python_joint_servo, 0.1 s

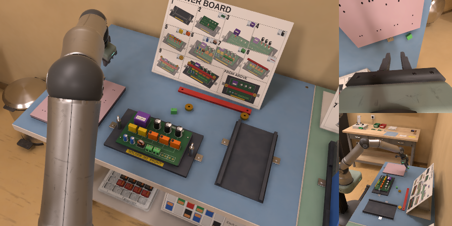R joints -16 36 15 78 -9 43 38, 659 305 73, 35 22 -91, 7 96 26, 28. Torso joints 411. Base. Camera -12 -209 760, 61 22 -76, 40 -91 6
arm.servo_j([-0.273, 0.635, 0.264, 1.355, -0.157, 0.746, 0.662])
arm.gripper.move(0.028)
torso.move(0.411)
base.move(0.000, 0.000, 0.000)

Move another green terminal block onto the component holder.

arm.servo_j([-0.382, 0.709, 0.235, 1.275, -0.297, 0.707, 0.576])
